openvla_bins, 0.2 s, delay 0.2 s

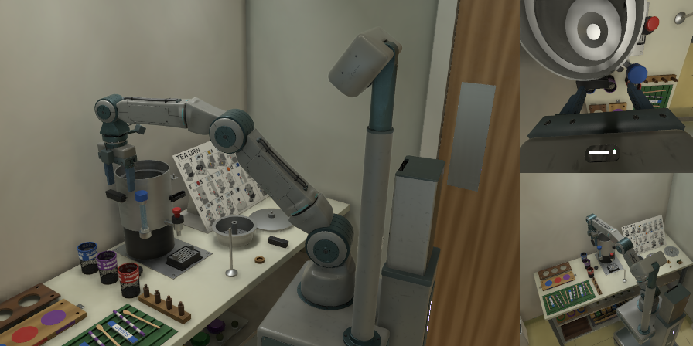R -403 31 1434, 1 93 37, 82 21 -53, 77. Base. Camera 842, -1 -93 -38

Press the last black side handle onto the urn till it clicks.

165 131 122 127 123 126 195 128 128 128
